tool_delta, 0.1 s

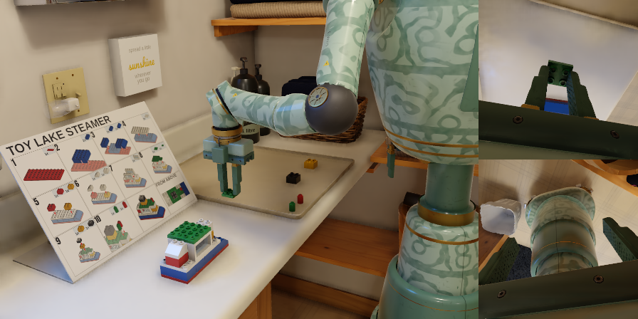R 475 508 1260, 0 100 0, 99 0 12, 110. L -41 433 1017, 0 100 1, 86 0 -51, 24. Base. Camera 522, -2 34 94, 100 5 0

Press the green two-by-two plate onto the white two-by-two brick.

R500500500 L447508491499499498476 B500500500
